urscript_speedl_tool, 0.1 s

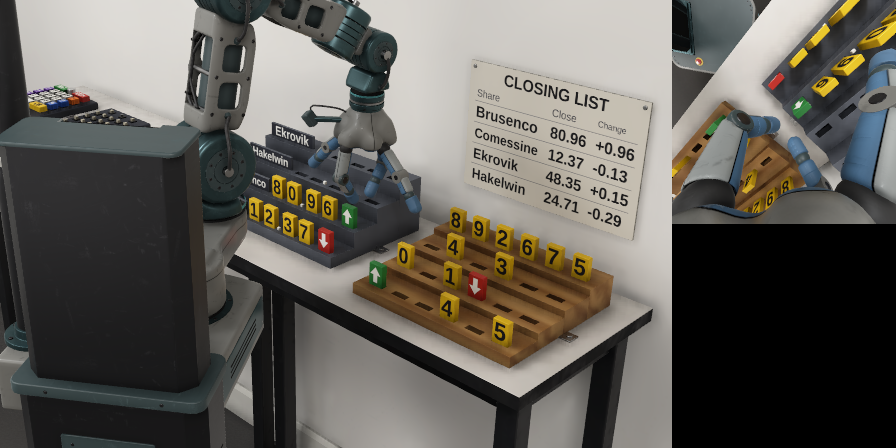R 50 672 1621, -3 100 4, 71 -1 70, 22, tips 0 -20 157, 124 0 138, 0 21 158, -124 0 138. Base. Camera 764, 0 41 91, 100 -1 0

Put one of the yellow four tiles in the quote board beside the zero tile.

speedl(in_tool([-0.230, -0.064, 0.020, 0.00, 0.00, 0.00]), a=5)
rq_move(220)
set_thumb([0.000, 0.000, 0.000])
set_index([0.000, 0.000, 0.000])
set_middle([0.000, 0.000, 0.000])
set_ring([0.000, 0.000, 0.000])
set_base([0.000, 0.000, 0.00])
